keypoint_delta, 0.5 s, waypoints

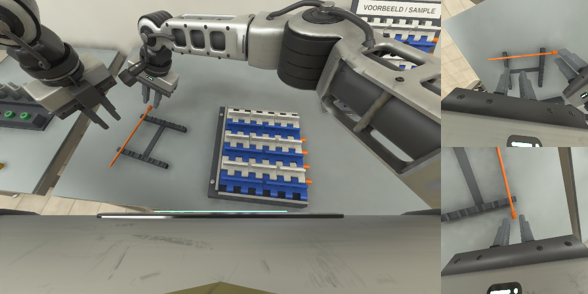R -207 386 351, -40 91 -4, -88 -37 31, 21. L -251 306 227, 0 100 0, 62 0 78, 21. Base. Head 0 63. Camera 428, 0 89 46, 100 0 0

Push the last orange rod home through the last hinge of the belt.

R494517500499501502499501502 L500500500 B500500500 E500499
